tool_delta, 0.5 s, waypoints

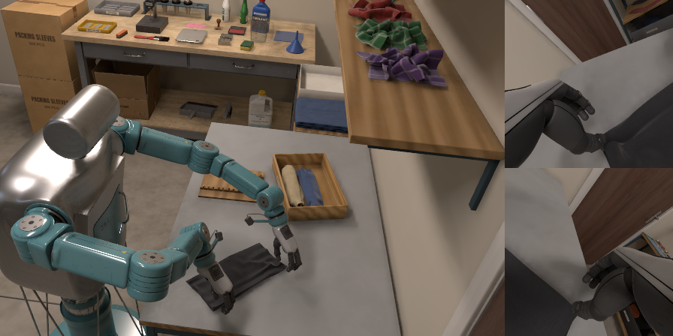R -22 1112 832, 2 100 -3, 64 -4 -77, 36, tips 15 21 125, 21 72 126, 4 73 125. L 174 1112 992, 2 100 -3, -64 4 77, 37, tips 15 -21 124, 21 -73 125, 4 -73 125. Base. Camera 1960, 4 59 80, 100 -6 0

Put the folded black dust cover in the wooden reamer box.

R538525484504514435530t500485500i500516500m500514501 L536581480503510444530t500514500i500485500m500485500 B500500500
